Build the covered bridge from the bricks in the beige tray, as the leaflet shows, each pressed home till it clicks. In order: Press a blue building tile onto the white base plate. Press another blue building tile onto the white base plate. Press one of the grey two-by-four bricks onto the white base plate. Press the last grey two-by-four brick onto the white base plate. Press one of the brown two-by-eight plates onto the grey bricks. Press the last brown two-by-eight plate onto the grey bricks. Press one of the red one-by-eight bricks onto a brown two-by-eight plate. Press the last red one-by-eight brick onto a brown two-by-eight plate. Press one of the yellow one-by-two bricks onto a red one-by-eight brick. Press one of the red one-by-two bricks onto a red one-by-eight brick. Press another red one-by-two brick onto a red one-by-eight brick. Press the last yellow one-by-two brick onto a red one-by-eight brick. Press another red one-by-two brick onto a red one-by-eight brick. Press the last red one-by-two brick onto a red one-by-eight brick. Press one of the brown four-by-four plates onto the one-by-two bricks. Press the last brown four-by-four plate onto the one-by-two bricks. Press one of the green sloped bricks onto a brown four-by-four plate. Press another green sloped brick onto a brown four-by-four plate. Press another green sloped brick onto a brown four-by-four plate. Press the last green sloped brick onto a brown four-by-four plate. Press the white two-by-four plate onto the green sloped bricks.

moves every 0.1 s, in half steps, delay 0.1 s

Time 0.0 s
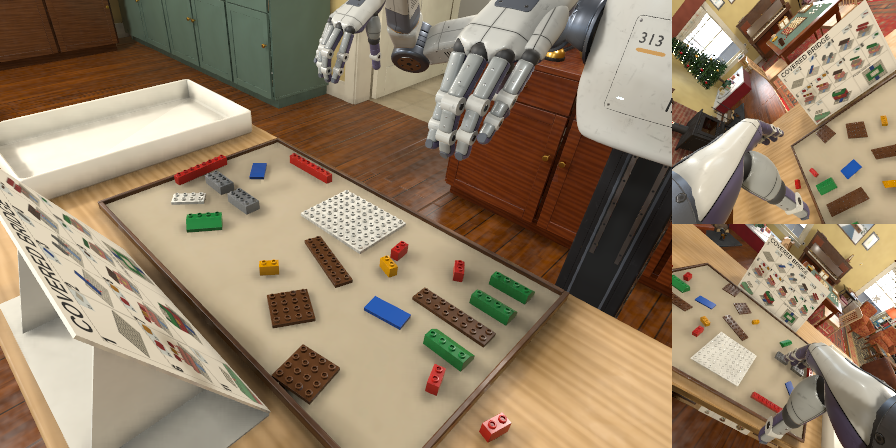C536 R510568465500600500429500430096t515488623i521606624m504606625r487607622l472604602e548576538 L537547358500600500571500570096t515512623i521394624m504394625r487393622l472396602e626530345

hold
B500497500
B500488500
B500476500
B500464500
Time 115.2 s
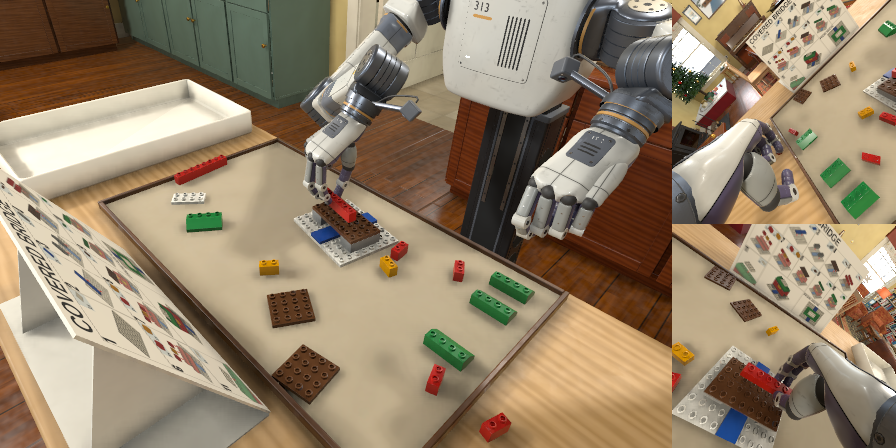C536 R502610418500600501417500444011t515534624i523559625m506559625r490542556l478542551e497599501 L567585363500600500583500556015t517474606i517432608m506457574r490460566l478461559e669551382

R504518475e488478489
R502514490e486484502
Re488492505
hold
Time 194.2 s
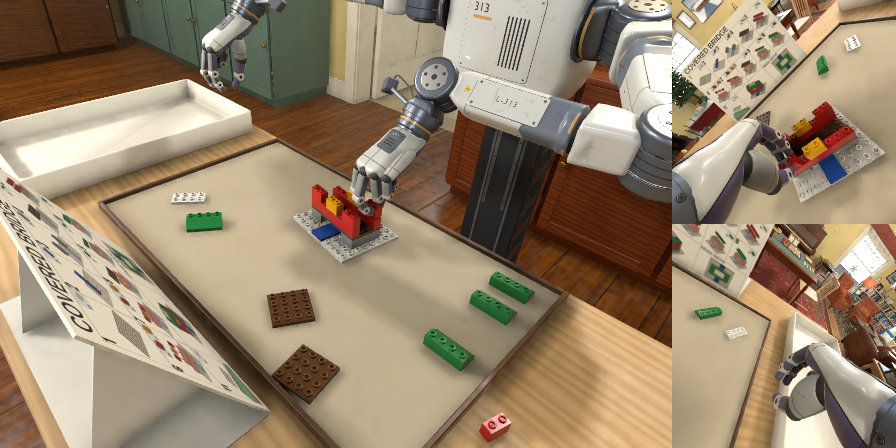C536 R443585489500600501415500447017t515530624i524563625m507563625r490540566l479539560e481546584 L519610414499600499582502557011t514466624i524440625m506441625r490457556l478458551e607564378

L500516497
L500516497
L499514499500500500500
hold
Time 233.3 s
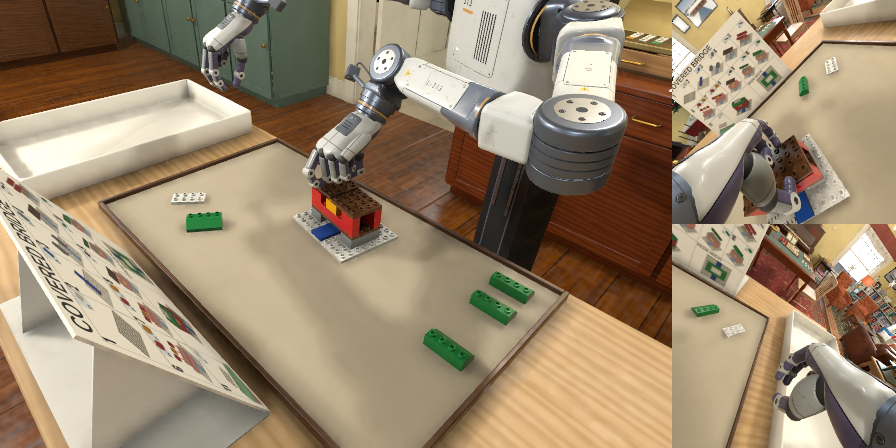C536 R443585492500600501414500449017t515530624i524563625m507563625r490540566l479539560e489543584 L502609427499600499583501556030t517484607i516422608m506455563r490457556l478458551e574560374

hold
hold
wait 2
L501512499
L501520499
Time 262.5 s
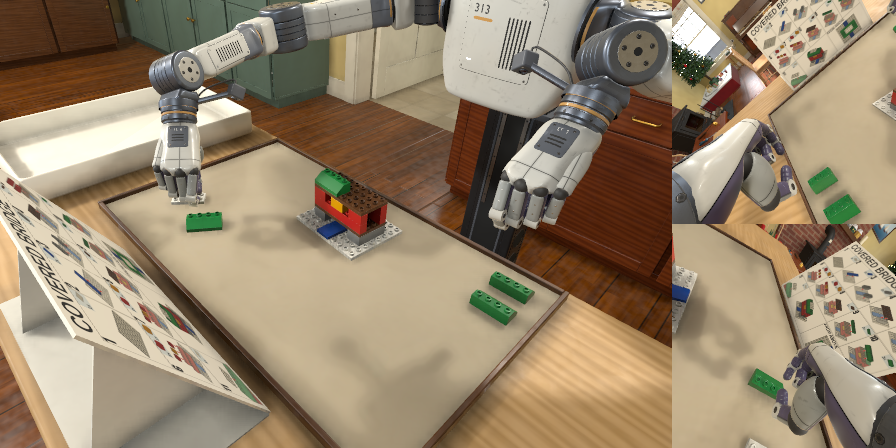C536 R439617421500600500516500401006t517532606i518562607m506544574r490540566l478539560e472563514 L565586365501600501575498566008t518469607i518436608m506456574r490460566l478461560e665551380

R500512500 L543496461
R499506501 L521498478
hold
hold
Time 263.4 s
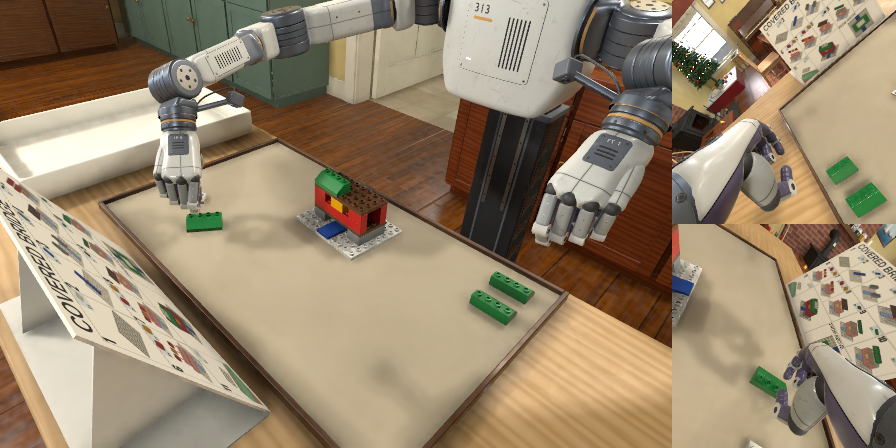C536 R439619421500600500517500401006t517532607i518563607m506544574r490540566l478539560e472564514 L570585360500600500575500566008t518469607i518436608m506456574r490460566l478461560e671550382

R501524499
R500522497
R500518500
R501512499
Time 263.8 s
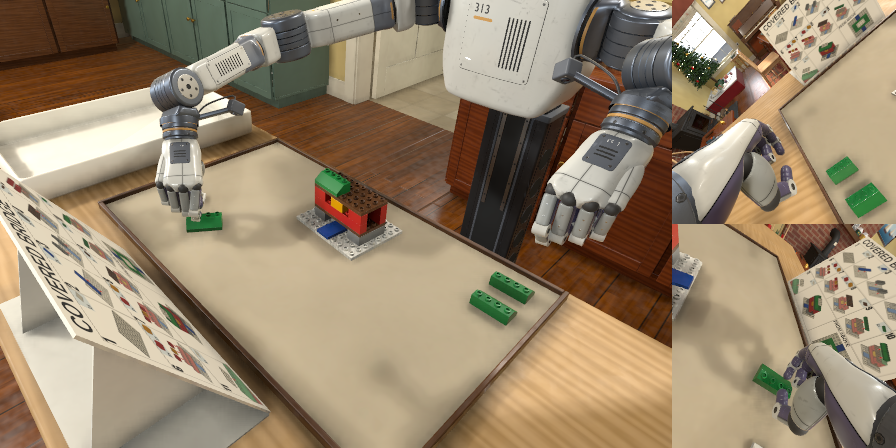C536 R439624421500600500517500401006t517532607i518563607m506544574r490540566l478539560e473566513 L570585360500600500575500566008t518469607i518436608m506456574r490460566l478461560e671550382

R500506500
hold
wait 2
Rt500505500i500496501
hold
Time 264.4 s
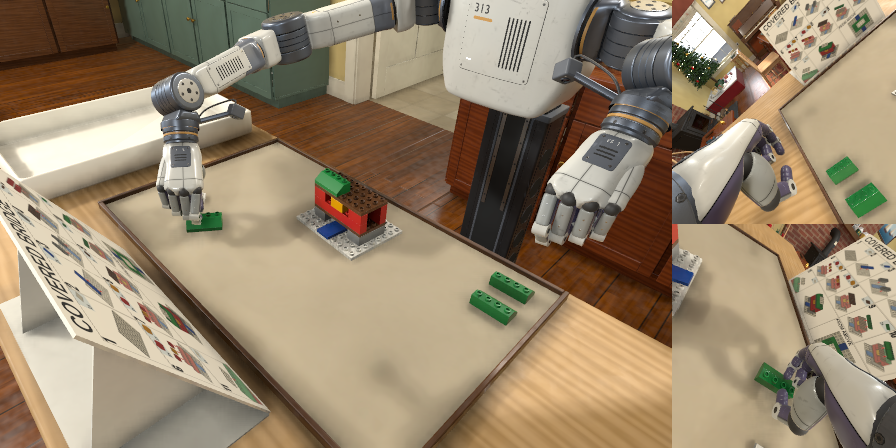C536 R439624421500600500517500401006t517532607i518563607m506544574r490540566l478539560e473567513 L570585360500600500575500566008t518469607i518436608m506456574r490460566l478461560e671550382

Ri500495500
Ri501494500
Ri501494500
Rt500498500i500499500
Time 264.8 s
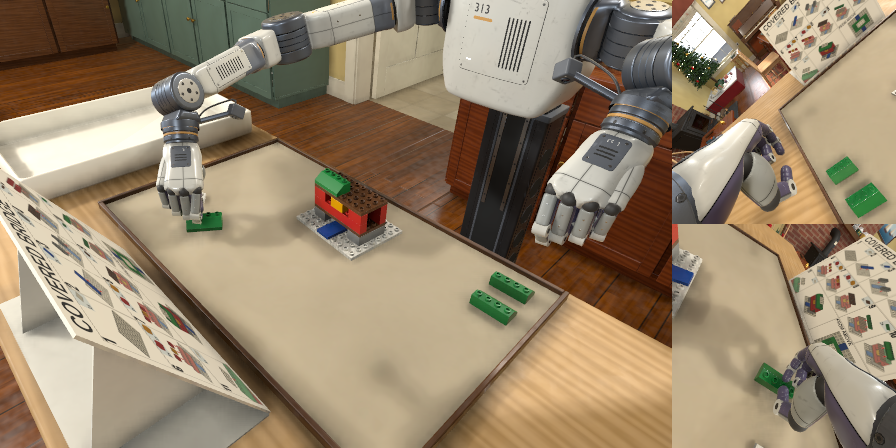C536 R439624421500600500517500401000t517537607i518557609m506543574r490540566l478539560e473567513 L570585360500600500575500566008t518469607i518436608m506456574r490460566l478461560e671550382

Rt500499499i500498498m500500499r500500499l501500499
Rt501502497i501498497m500500497r500500497l501500497
Rt501504498i501495498
Ri501495498m500500497r500500497l501500497
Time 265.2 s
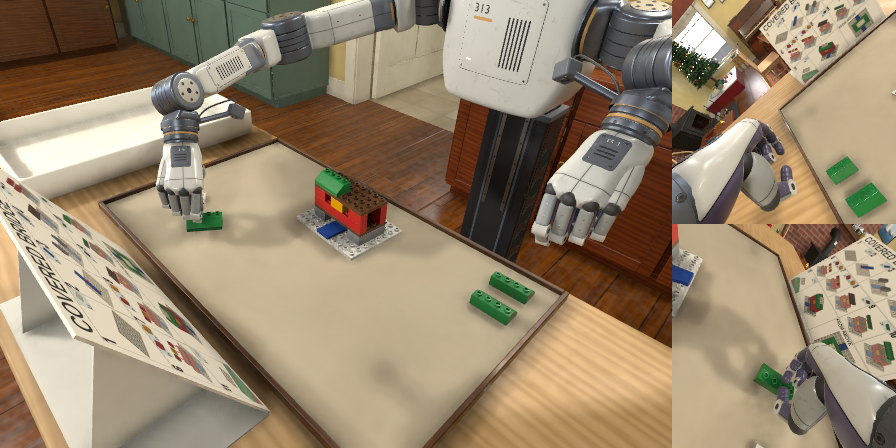C536 R439624421500600500517500401000t518535606i519555607m506544572r490540564l479539558e473567513 L570585360500600500575500566008t518469607i518436608m506456574r490460566l478461560e671550382

Rm500500497r500500497l501500497
Rt500505498m500500497
Rm500500497r500500497l500500498
R500500500m500500497r500500497l500500498
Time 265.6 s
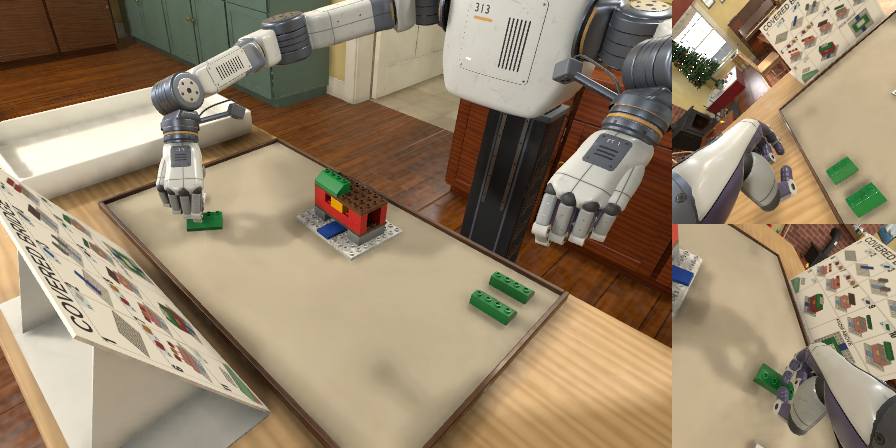C536 R439624421500600500517500401000t518535606i519555608m506544568r490540561l479539555e473567513 L570585360500600500575500566008t518469607i518436608m506456574r490460566l478461560e671550382

R500494500
R500484500m500500497r500501498l500501498
R501468499e494476505
R504456499500504500500e492474512
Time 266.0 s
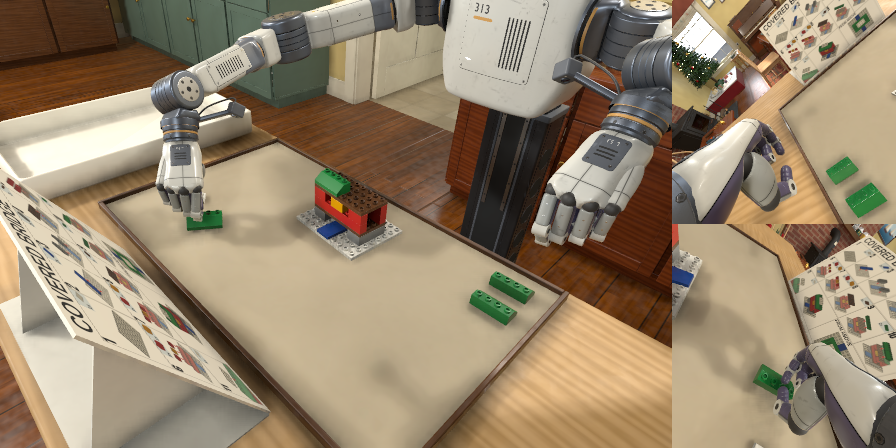C536 R439622421500600500517500402000t517535606i519555608m506544565r490540558l479540552e473565513 L570585360500600500575500566008t518469607i518436608m506456574r490460566l478461560e671550382

R520442498500516500500m500501498r500501498l500501499e486466532
R544438498500528500500e482460551
R575440497500538500500
R598448495500542500500r499502499l500501500
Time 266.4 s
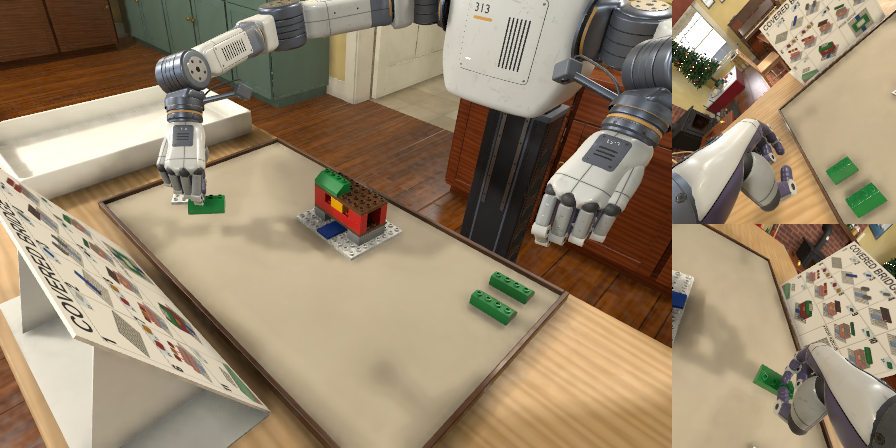C536 R445611420500600500505500400000t517535606i519555608m506545563r490541556l478541551e470557521 L570585360500600500575500566008t518469607i518436608m506456574r490460566l478461560e671550382

R609454493499544499500
R611456492499544499500
R611456492499544499500 L500500500
R611456492501546499500
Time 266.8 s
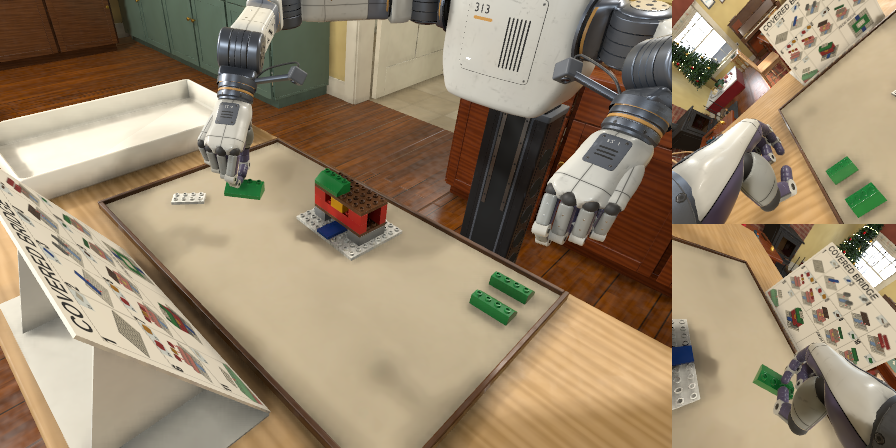C536 R466602419499600500476500403000t517535606i519555608m506545563r490543556l478542551e468549525 L570585360500600500575500566008t518469607i518436608m506456574r490460566l478461560e671550382

R611464492501546499500
R615474490501544499500
R618484491500544500500
R618490491500544500500e527484414
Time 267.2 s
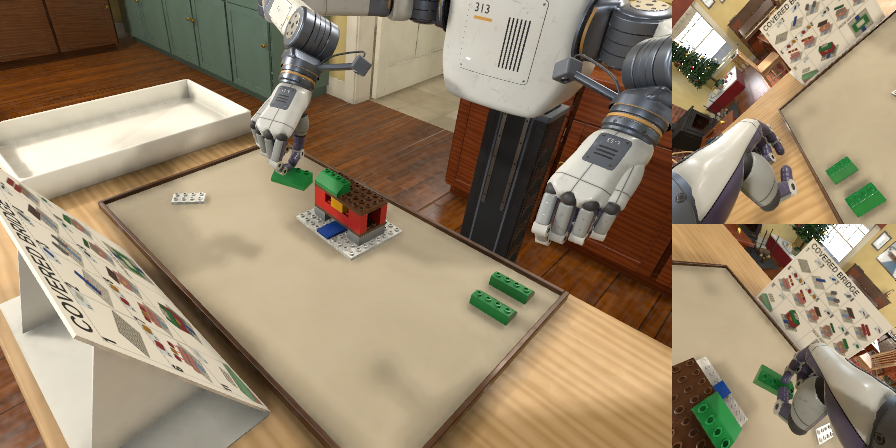C536 R488596417500600500448500415000t517535606i519555608m506545563r490543556l478542551e471545515 L570585360500600500575500566008t518469607i518436608m506456574r490460566l478461560e671550382

R608494491500542500500e533482411
R594500494501536499500
R567510496501524499500
R541518498501514499500
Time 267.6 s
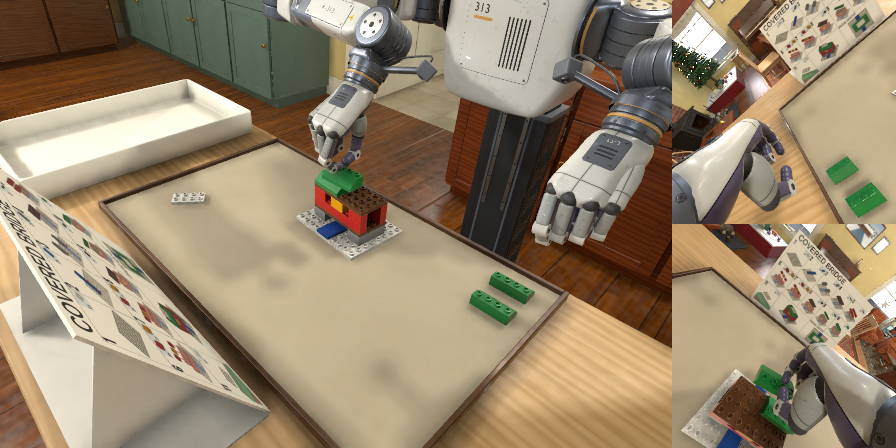C536 R508595416500600500427500431000t517535606i519555608m506545563r490543556l478542551e477543499 L570585360500600500575500566008t518469607i518436608m506456574r490460566l478461560e671550382

R517518498
R506512500
R500506500
hold
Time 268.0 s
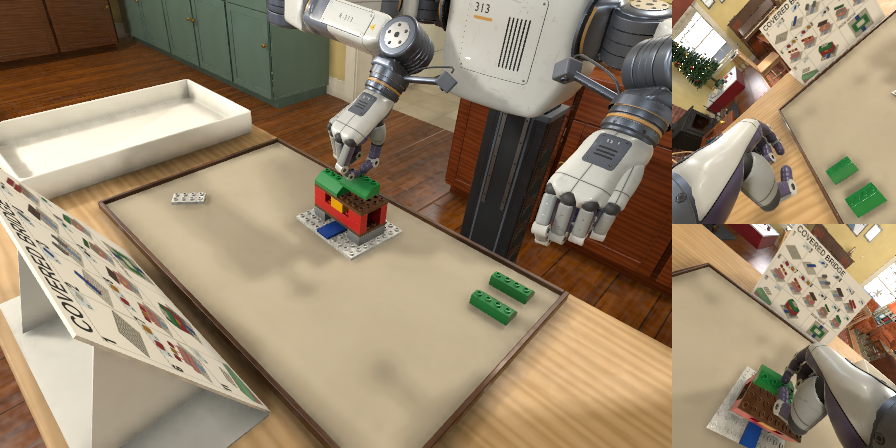C536 R512598416500600500424500434000t517535606i519555608m506545563r490543556l478542551e478544497 L570585360500600500575500566008t518469607i518436608m506456574r490460566l478461560e671550382

hold
hold
R500502500500508500500
R501506501499514499500
R501516501
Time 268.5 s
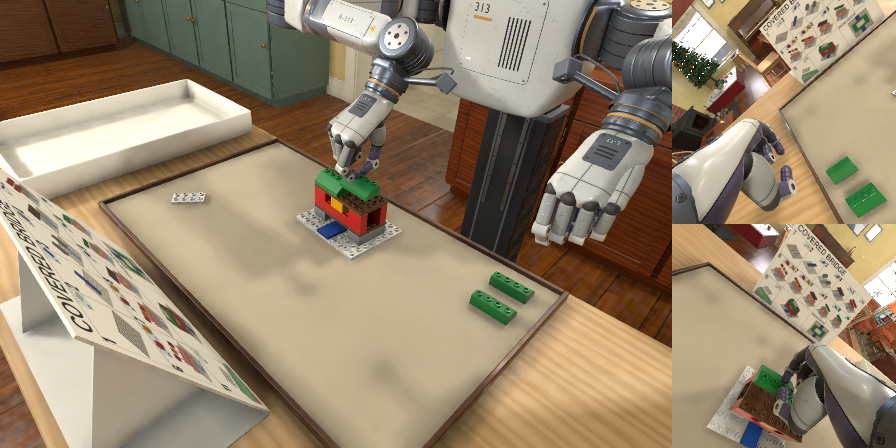C536 R512598416500600500423500437000t517535606i519555608m506545563r490543556l478542551e478545496 L570585360500600500575500566008t518469607i518436608m506456574r490460566l478461560e671550382

R500522500
R499524501
R499520501
R496514504
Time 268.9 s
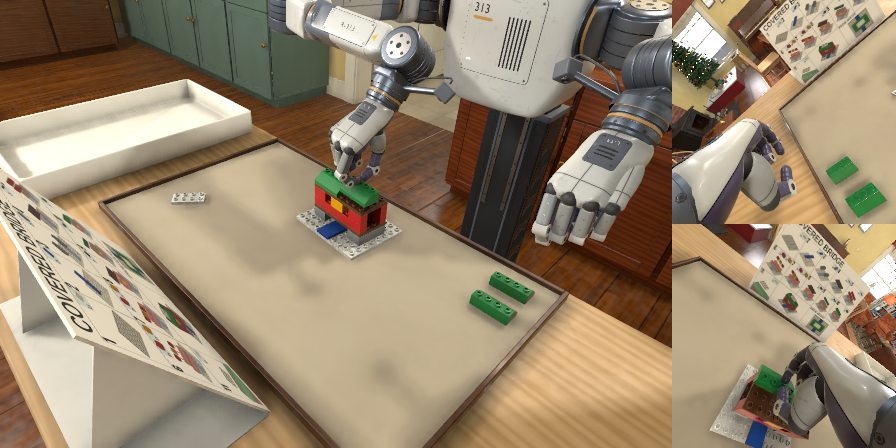C536 R512602416501600500421500439000t517535606i519555608m506545563r490543556l478542551e478548496 L570585360500600500575500566008t518469607i518436608m506456574r490460566l478461560e671550382

R495508507500502500500
R494506508
hold
R499506501
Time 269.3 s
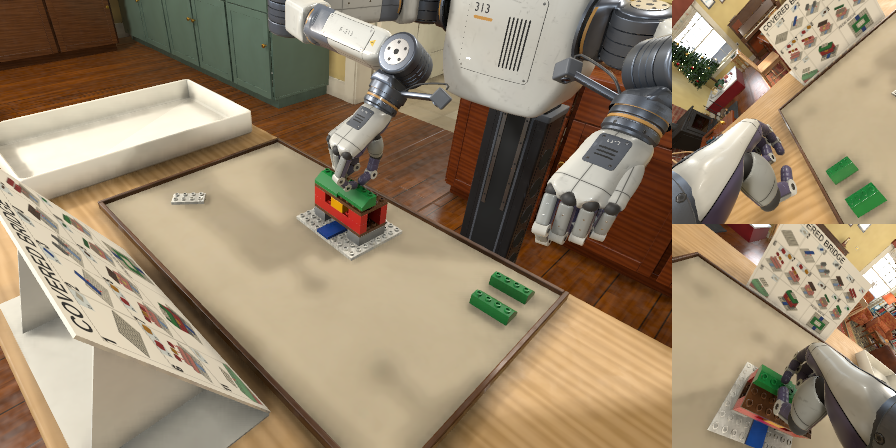C536 R511604417501600500420500440000t517535606i519555608m506545563r490543556l478542551e478548497 L570585360500600500575500566008t518469607i518436608m506456574r490460566l478461560e671550382

R500508500
hold
hold
hold
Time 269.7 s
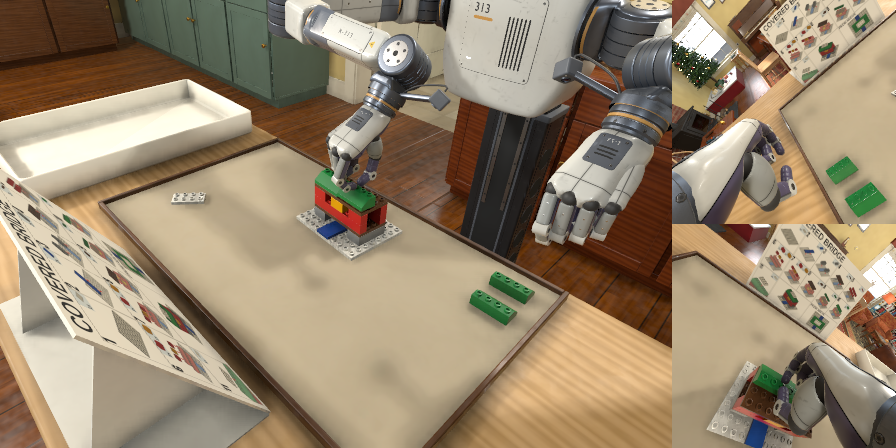C536 R511604417501600499420500440000t517535606i519555607m506545563r490543556l478542551e478549497 L570585360500600500575500566008t518469607i518436608m506456574r490460566l478461560e671550382

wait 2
Rt501503499i500498499
Rt500499500i500499500
Rt500498500i500502500
Rt500496500i500504500
hold
Rt500498500
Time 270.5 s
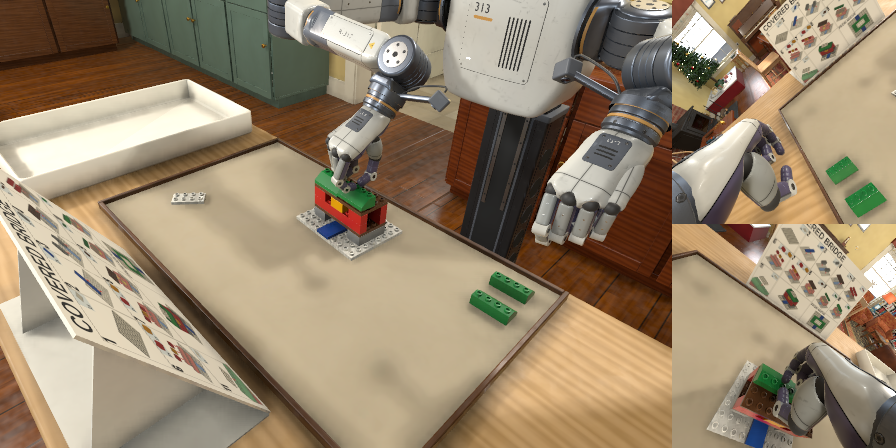C536 R511605417501600500420500440003t517532606i519556607m506545563r490543556l478542551e478549497 L570585360500600500575500566008t518469607i518436608m506456574r490460566l478461560e671550382

R500498500t500501500
R499490499i499502501e499488499
R497486497509498489500e499486501
R498490491524494470500i499502500m500499505r500498504l501498502e500494497
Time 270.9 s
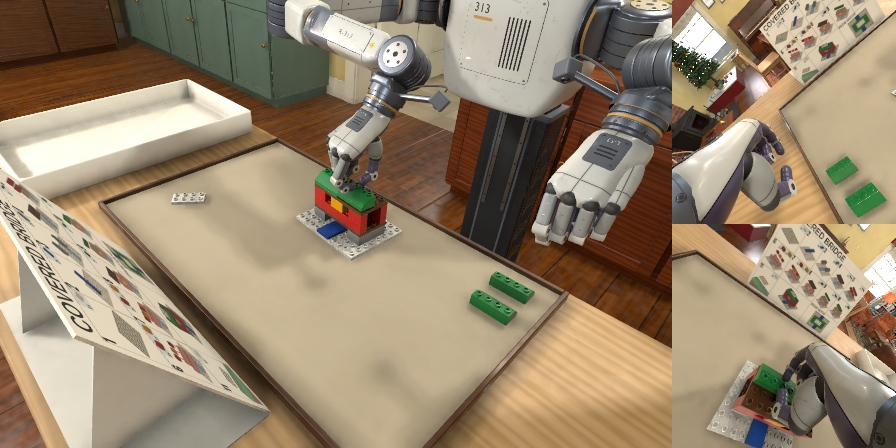C536 R510604417501600500420501440004t517533606i519559608m506545563r490543556l478542551e478547497 L570585360500600500575500566008t518469607i518436608m506456574r490460566l478461560e671550382

R499498487538492455500i500502500m500498507r500499504l501497503e505504488
R501500483542492448500m500498508r500498507l501498505
R501502486535494458500m500500506
R499510493520496477500m500501504r500500503l500500503
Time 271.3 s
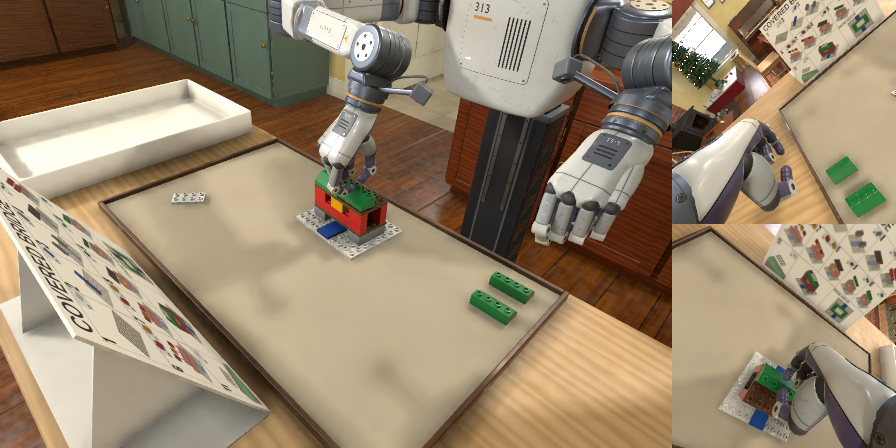C536 R511603416529592524429538441004t517533606i518561608m506542570r490541562l479539555e480549494 L570585360500600500575500566008t518469607i518436608m506456574r490460566l478461560e671550382

R501520499m500500502r500500502
R500530503m500501502r500500502l500500502
R499534501
R499540501i499501502r500500502l501500502
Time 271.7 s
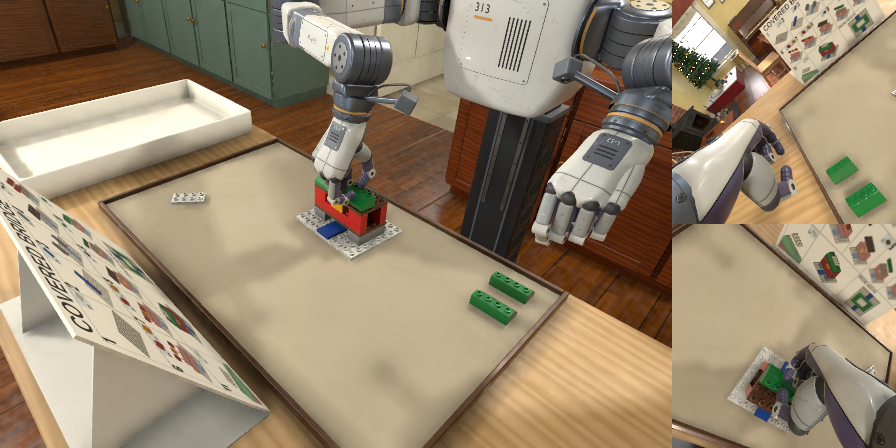C536 R512606415534589529432545442005t518532606i519560606m506543574r490541565l478539558e480551493 L570585360500600500575500566008t518469607i518436608m506456574r490460566l478461560e671550382

R499542501i499502502
R499544501t500503500i500499501m500500499r500500499
R500544503t500504500i500497500m500500497r500500497l500500498
R499544501t500505500
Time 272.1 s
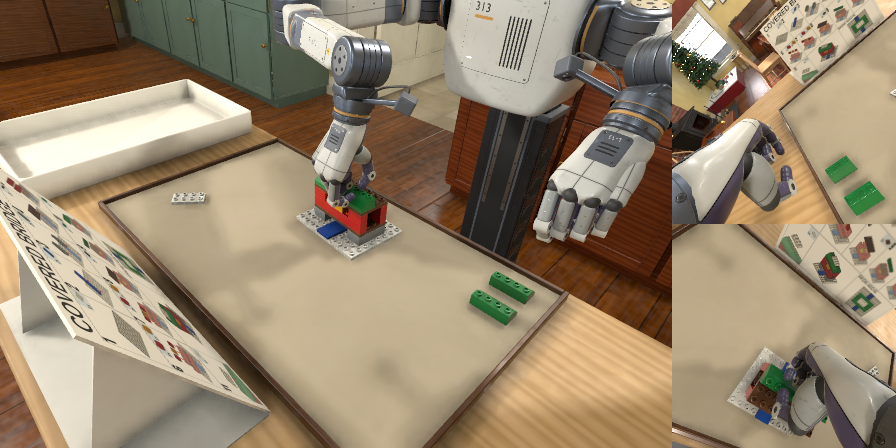C536 R512606415534590528432544441005t517532604i518561605m506544574r490541565l479539559e480552493 L571585361500600500575500566008t518469607i518436608m506456574r490460566l478461560e671550382

Ri500496500m500500497r500500497l501500497
Rt501506500m500500497r500500497l501501497
Rt501507500i500497501m500500497
R497540500t501507499r500500498l500500498
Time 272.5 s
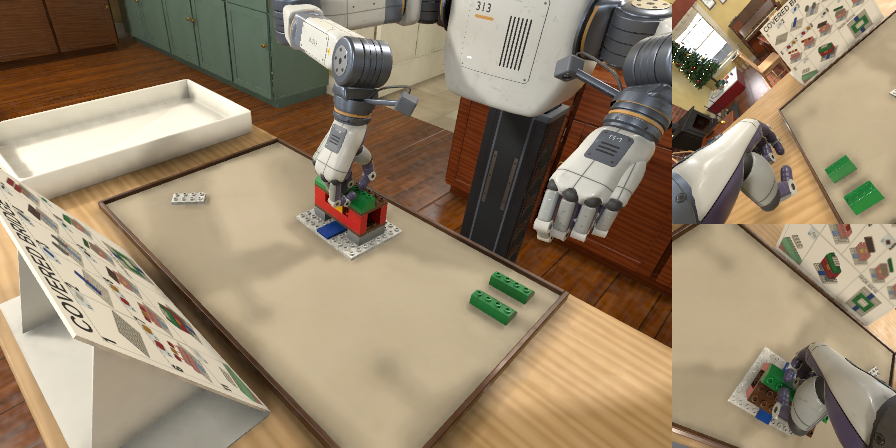C536 R512606415534590527432544441003t517533603i519558604m506544570r490540562l479540555e480552493 L571585361500600500575500566008t518469607i518436608m506456574r490460566l478461560e671550382

R497524500t501505500i500500502m500499500r500501500l501500500
R497506497t501501502i499503503m500499503r500500502l500500502
R499494499t500496505i498506504m500499504r500500504l500500502
R503484500501500501500t500494506i498507504r500501503
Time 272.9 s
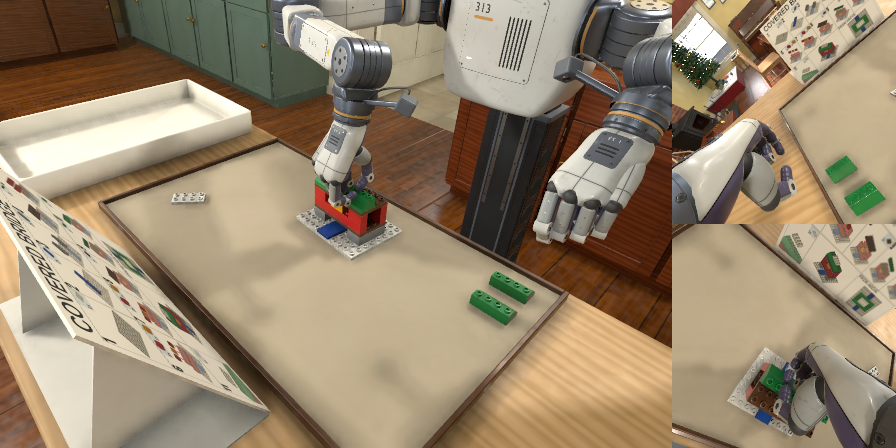C536 R511606415534589529432545442000t517536602i519558605m506543570r490541562l479540556e480552493 L570585360500600500575500566008t518469607i518436608m506456574r490460566l478461560e671550382

R506472503495500507500t500494505m500500502r500500502l500500502e497474503
R506464503488500514500t500497502i500501500m500501502r500500502e495470507 Le503492500
R501464501485500519500t500499500l500500502
R501472501483500520500
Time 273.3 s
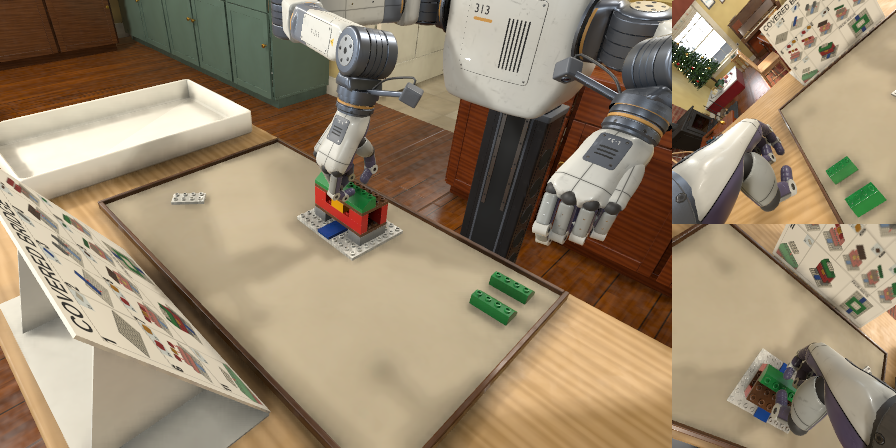C536 R512601415529592525430538440008t517530607i518563608m506543573r490541565l479539558e479547494 L570585360500600500575500566008t518469607i518436608m506456574r490460566l478461560e671549382

R501482501488500514500l500500501
R501490501493500507500
hold
hold
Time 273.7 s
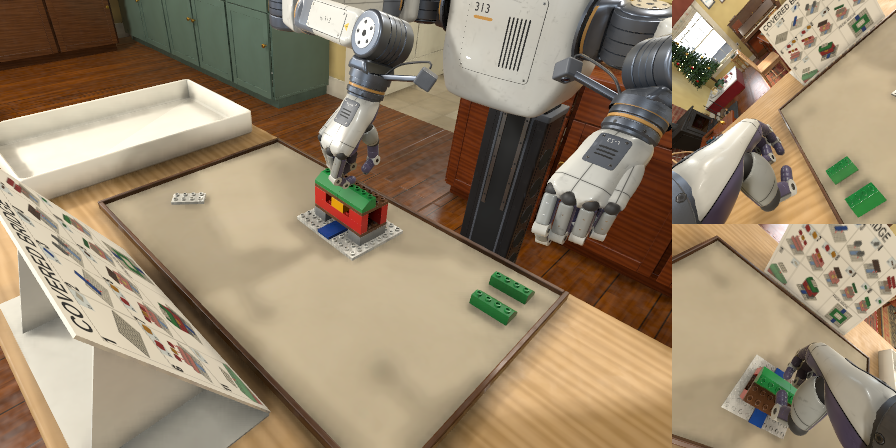C536 R512598415521596518427528437008t517530607i518563608m506544574r490541566l478539559e479545495 L570585360500600500575500566008t518469607i518436608m506456574r490460566l478461560e671549382

hold
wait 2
R499502501
hold
hold
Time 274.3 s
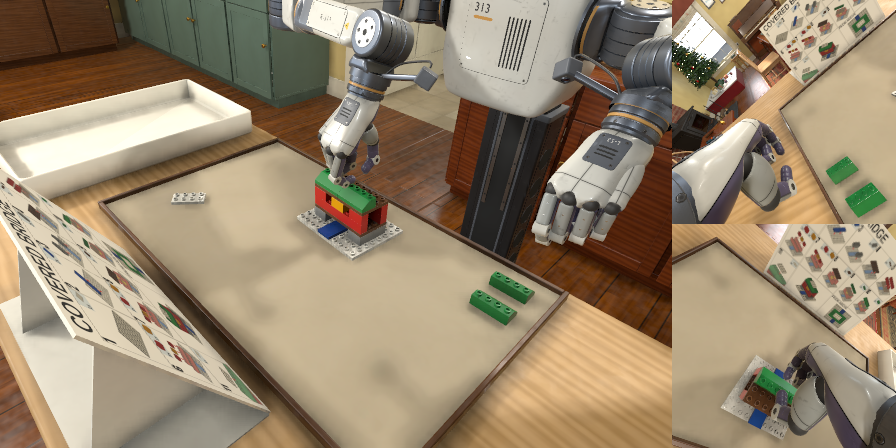C536 R512598415521596518427528437008t517530607i518563608m506544574r490541566l478539559e479546495 L570585360500600500575500566008t518469607i518436608m506456574r490460566l478461560e671549382

hold
R488492514 L495516507t500499500i500501500
R474484528 L489536512
R458474546497500503500 L483560523500498500500
R447470558495500507500 L479572527500494500500
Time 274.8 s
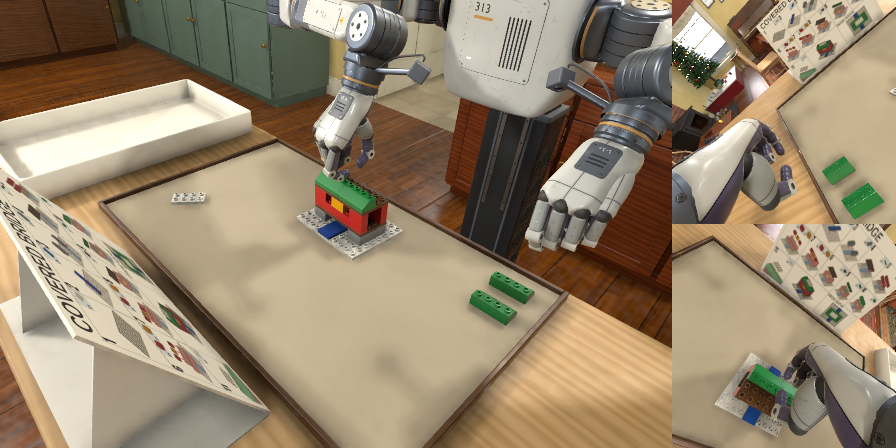C536 R507595420521596517427527437008t517530607i518563608m506544574r490541566l478539559e476545501 L569591362500600500575500566007t518468606i518437608m506456574r490460566l478461560e670551382

R437468570494500508500e467478586 L476586533500494500500
R431470579494500508500 L476592533500494500500
R426476583494500508500 L477588531500494500500
R426482583494500508500 L479578527
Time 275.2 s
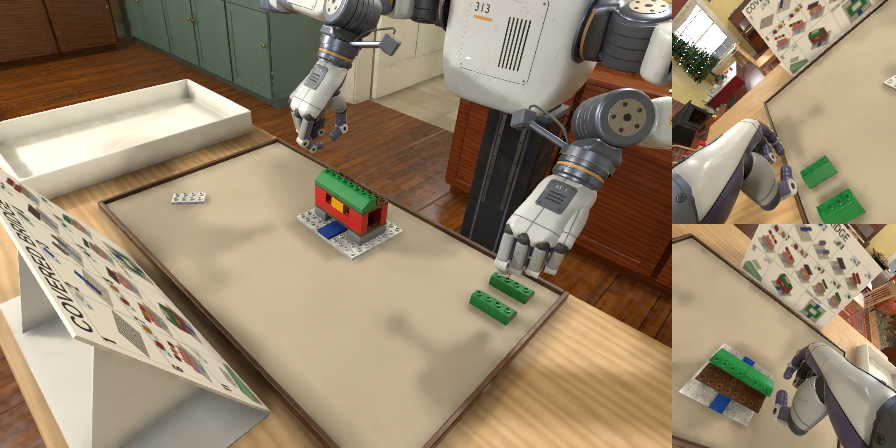C536 R494590434515598513426520436008t517530607i518563608m506544574r490541566l478539559e470542520 L564608368500600500572500569007t518468606i518437608m506456574r490460566l478461560e665556380

R425488581494500508500 L485562519500496500500
R426490583492500510500e493502617 L491544511
R425492584492500510500e501502615 L497526506
R426492583492500510500e508504614 L500512503
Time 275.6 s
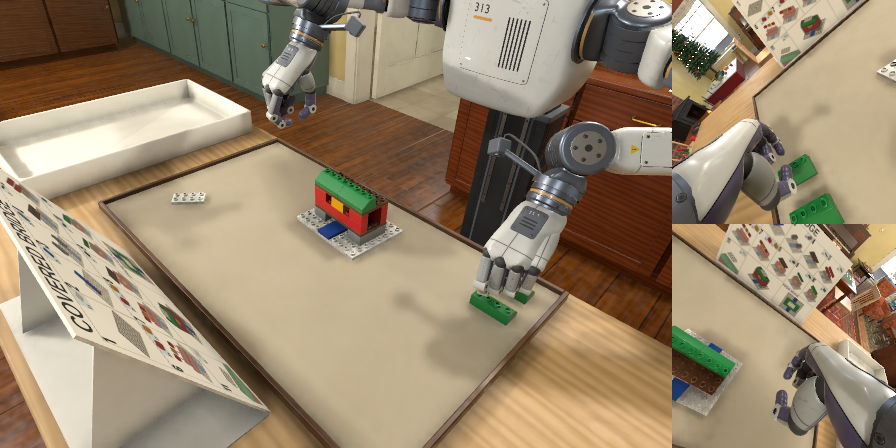C536 R479587451509599508425512435008t517530607i518563608m506544574r490541566l478539559e468542543 L562618371500600500571500570007t518468606i518437608m506456574r490460566l478461560e662561379

R426494583494500508500e515506613
R425494584494500508500 L501502499e497496500
R426494583494500508500 Le499490499
R428494578491500508500
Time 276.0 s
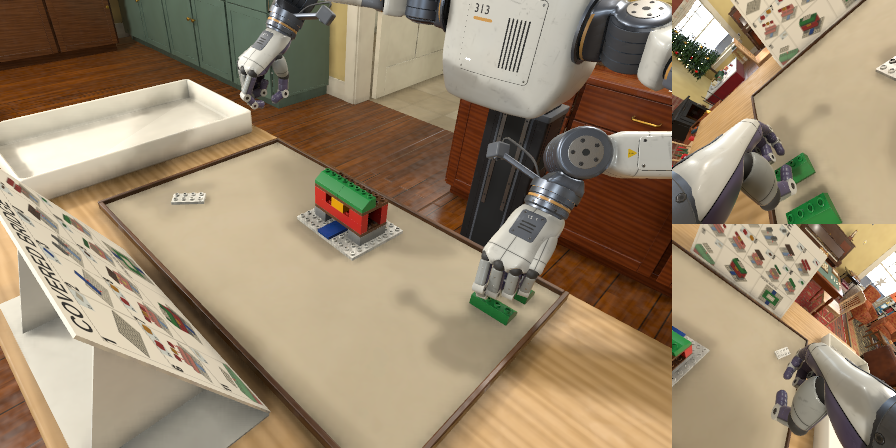C536 R464586467503600503424504435008t517530607i518563608m506544574r490541566l478539559e472543564 L562618371500600500571500570007t518468606i518437608m506456574r490460566l478461560e662560379

R444496564494500505500 L500502500
R461496543
R479498522500500503500
hold
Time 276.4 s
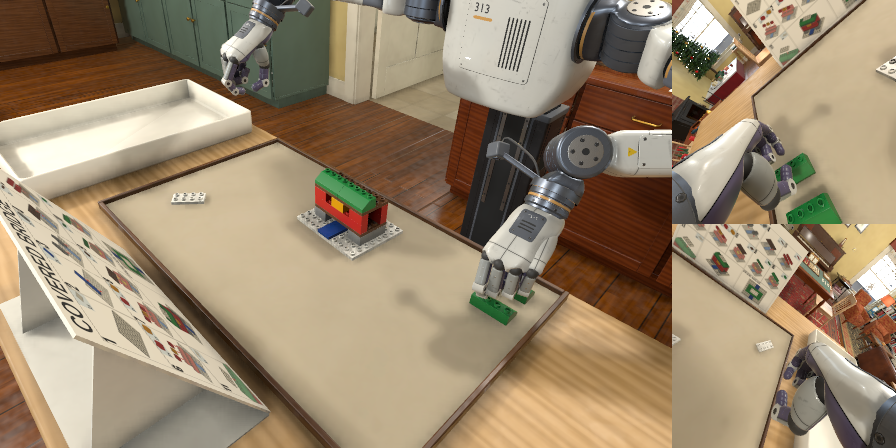C536 R455585476500600500424500435008t517530607i518563608m506544574r490541566l478539559e477545576 L562619371500600500571500570007t518468606i518437608m506456574r490460566l478461560e662560379

hold
hold
L500510500
L500520500
L499526499
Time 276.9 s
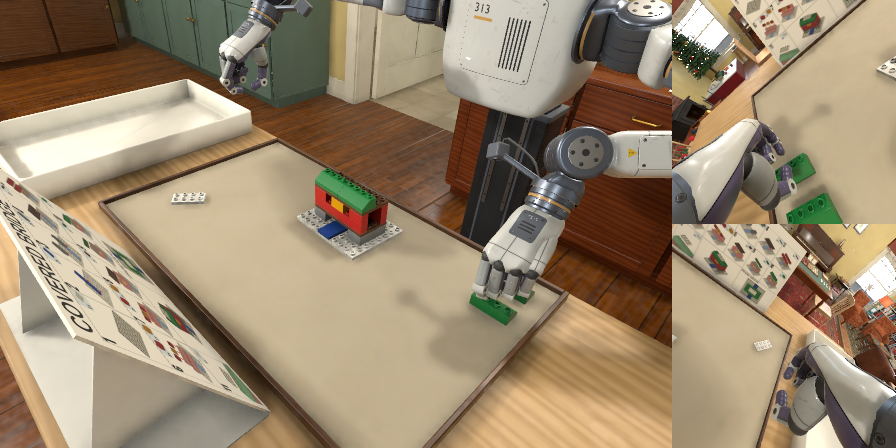C536 R455585477500600500424500435008t517530607i518563608m506544574r490541566l478539559e477545576 L562620371500600500571500570007t518468606i518437608m506456574r490460566l478461560e662560379

L499522499
L500516500
L500512500
hold
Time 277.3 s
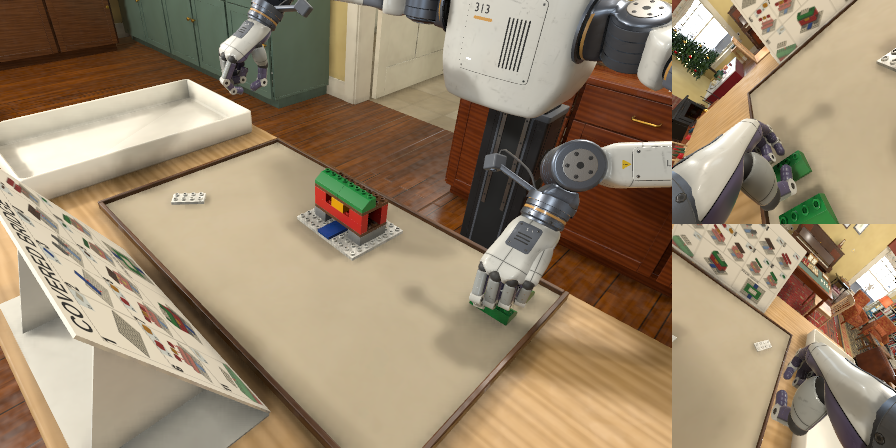C536 R455585476500600500424500435008t517530607i518563608m506544574r490541566l478539559e477545576 L562624371500600500571500570007t518468606i518437608m506456574r490460566l478461560e661562379

hold
hold
L500500500t500496500i501505500
hold
Li501505500
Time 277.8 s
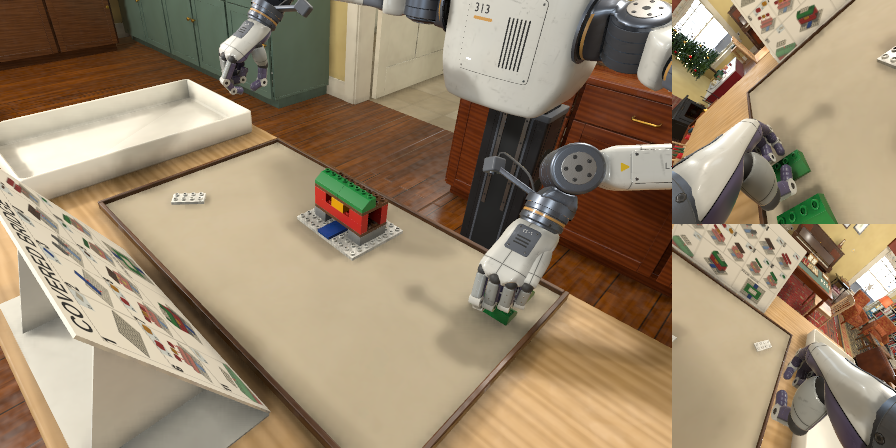C536 R455585476500600500424500435008t517530607i518563608m506544574r490541566l478539559e477545576 L562624371500600500571500570004t518467607i518440608m506456574r490460566l478461560e661562379

Lt500498500i500505500
Li500505500
Lt500498500i500505500
Lt500501499i500501499
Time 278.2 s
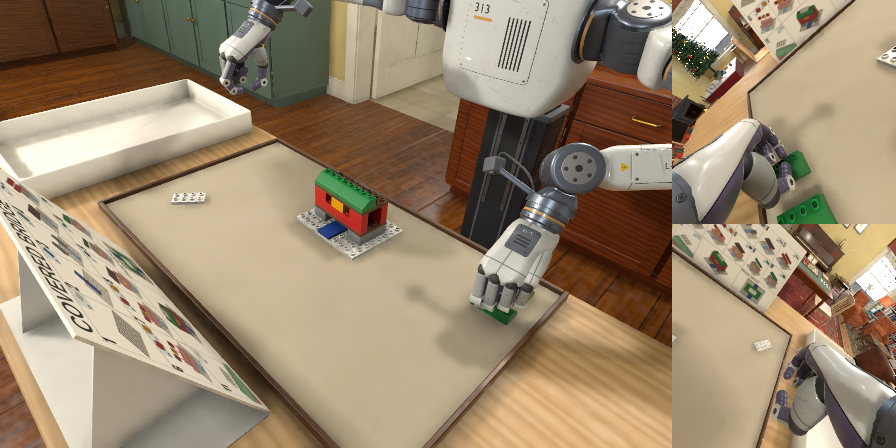C536 R455585476500600500424500435008t517530607i518563608m506544574r490541566l478539559e477545576 L562624371500600500571500570000t518464607i519445608m507456574r490460566l478461560e661562379

Lt500498498i501503498m500500498r500499499l501500499
Lt500497497i501504497m500500497r500500497l501500497
Lm500500497
Lt501495498i501505498m500500497r500500497l501500497
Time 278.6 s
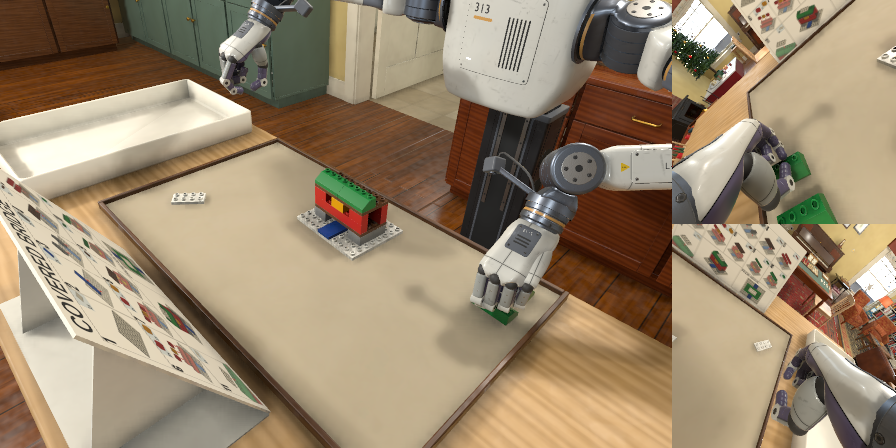C536 R455585476500600500424500435008t517530607i518563608m506544574r490541566l478539559e477545576 L562624371500600500571500570000t518465606i519445608m507456572r490460564l479461558e661562379

Lm500500497r500500497l501499497
Lm500500497r500500497
Lm500500497r500500497l500500498
L500496500m500500497r500500497l500500498
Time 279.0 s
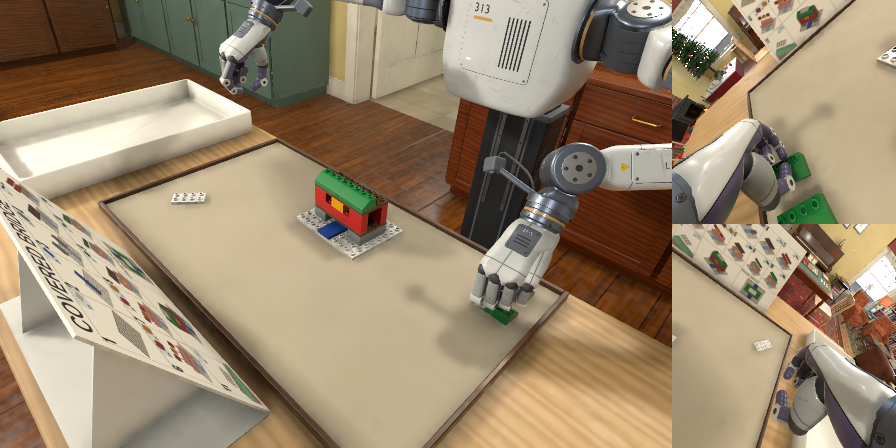C536 R455585476500600500424500435008t517530607i518563608m506544574r490541566l478539559e477545576 L562624371500600500571500570000t518465607i519446608m507456568r490460560l479460554e661562379

L500490500
L500478500m500500497r500499498l500499498
L500466500
L493452507
